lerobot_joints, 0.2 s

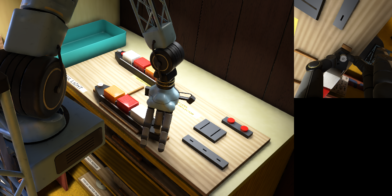R joints -25 45 -39 137 80 27 76, 482 -72 74, 0 0 -100, -93 -37 0, 18, tips 0 -20 175, 30 106 172, 0 21 178, -30 109 169. Torso joints 638. Base. Camera -221 -559 827, 63 50 -60, 64 -76 4
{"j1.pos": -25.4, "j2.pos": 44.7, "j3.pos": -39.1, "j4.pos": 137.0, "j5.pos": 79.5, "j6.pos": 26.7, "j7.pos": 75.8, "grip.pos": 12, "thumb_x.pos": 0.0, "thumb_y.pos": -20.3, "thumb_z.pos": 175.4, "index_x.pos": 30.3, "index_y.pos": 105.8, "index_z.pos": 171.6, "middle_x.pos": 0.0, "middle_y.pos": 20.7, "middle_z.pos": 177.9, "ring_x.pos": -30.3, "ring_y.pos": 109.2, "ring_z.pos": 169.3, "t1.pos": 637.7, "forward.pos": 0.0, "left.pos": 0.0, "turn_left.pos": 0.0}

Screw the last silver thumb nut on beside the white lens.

{"j1.pos": -26.5, "j2.pos": 45.2, "j3.pos": -40.2, "j4.pos": 136.9, "j5.pos": 79.8, "j6.pos": 27.5, "j7.pos": 80.9, "grip.pos": 2, "thumb_x.pos": 0.0, "thumb_y.pos": -13.3, "thumb_z.pos": 173.0, "index_x.pos": 30.3, "index_y.pos": 108.5, "index_z.pos": 170.2, "middle_x.pos": 0.0, "middle_y.pos": 4.6, "middle_z.pos": 172.4, "ring_x.pos": -30.3, "ring_y.pos": 105.2, "ring_z.pos": 171.3, "t1.pos": 637.8, "forward.pos": 0.0, "left.pos": 0.0, "turn_left.pos": 0.0}
